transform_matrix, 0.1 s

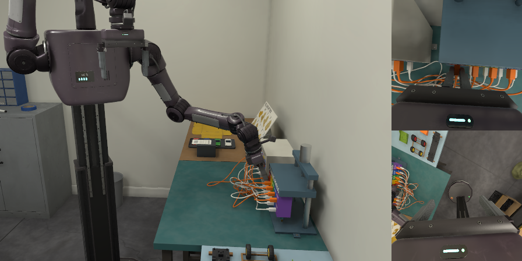R 441 33 592, 0 0 -100, 0 -100 0, 110. L 394 617 125, 21 35 -91, 86 -52 -1, 13. Base. Camera 1366 -211 706, -85 44 -29, 45 89 0
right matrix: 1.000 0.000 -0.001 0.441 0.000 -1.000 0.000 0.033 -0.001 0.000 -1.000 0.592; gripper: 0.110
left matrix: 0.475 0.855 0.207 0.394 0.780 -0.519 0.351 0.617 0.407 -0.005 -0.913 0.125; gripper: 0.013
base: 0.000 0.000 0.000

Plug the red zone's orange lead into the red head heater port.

right matrix: 1.000 0.000 -0.002 0.442 0.000 -1.000 0.000 0.033 -0.002 0.000 -1.000 0.592
left matrix: 0.467 0.857 0.218 0.403 0.777 -0.515 0.362 0.630 0.422 0.001 -0.906 0.125; gripper: 0.000
